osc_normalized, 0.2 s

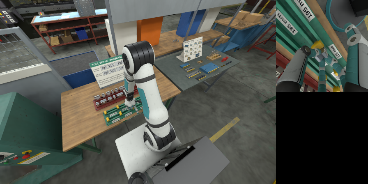R 432 -6 58, 0 -1 -100, 1 100 -1, 15, tips 0 -17 145, 89 -29 145, 9 12 145, -8 12 145, -95 -31 143. Camera 8 151 877, 54 -30 -79, -49 -87 0

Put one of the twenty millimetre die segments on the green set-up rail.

[0.000, -0.002, -0.017, 0.000, 0.000, 0.000, 1.00, 0.000, 0.000, 0.000, 0.000, 0.000, 0.000, 0.000, 0.000, 0.000, 0.000, 0.000, 0.000, 0.000, 0.000, 0.000]
